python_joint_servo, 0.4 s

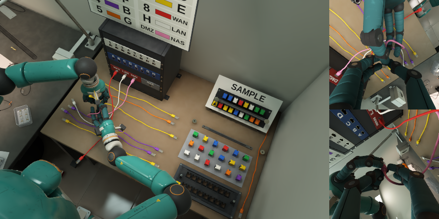R joints 68 47 -91 110 -59 -38 -25, 486 46 168, 62 78 -1, -37 28 -89, 20, tips 0 -15 145, 12 15 146, -12 29 147. L joints 84 32 -58 81 78 -101 18, 505 54 175, -1 2 -100, -72 70 2, 7, tips 0 12 146, 12 -12 147, -12 -11 147. Torso joints 480. Base. Camera 158 -394 1171, 40 17 -90, 46 -89 3
right.servo_j([1.180, 0.827, -1.580, 1.924, -1.033, -0.667, -0.444])
right.gripper.move(0.020)
right.move_thumb(0.000, -0.015, 0.145)
right.move_index(0.012, 0.015, 0.146)
right.move_middle(-0.012, 0.029, 0.147)
left.servo_j([1.471, 0.558, -1.006, 1.405, 1.370, -1.765, 0.317])
left.gripper.move(0.007)
left.move_thumb(0.000, 0.012, 0.146)
left.move_index(0.012, -0.012, 0.147)
left.move_middle(-0.012, -0.011, 0.147)
torso.move(0.480)
base.move(0.000, 0.000, 0.000)

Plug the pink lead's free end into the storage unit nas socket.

right.servo_j([1.179, 0.826, -1.580, 1.925, -1.032, -0.668, -0.444])
right.gripper.move(0.000)
right.move_thumb(0.000, 0.009, 0.137)
right.move_index(0.012, -0.010, 0.133)
right.move_middle(-0.012, 0.032, 0.147)
left.servo_j([1.471, 0.558, -1.005, 1.405, 1.369, -1.764, 0.318])
left.gripper.move(0.000)
left.move_thumb(0.000, 0.002, 0.141)
left.move_index(0.012, -0.003, 0.144)
left.move_middle(-0.012, -0.003, 0.143)
